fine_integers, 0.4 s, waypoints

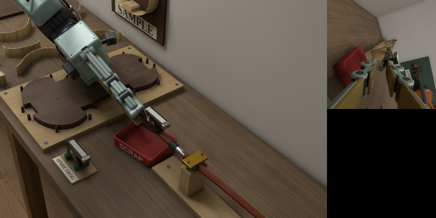R 955 -169 76, 0 -99 -17, -42 -16 89, 24. Camera 548 -731 657, 50 58 -64, 78 -62 5
95510,-16900,7601,17129,-3772,3166,2383

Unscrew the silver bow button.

95511,-16895,7601,15437,-9461,7978,2392
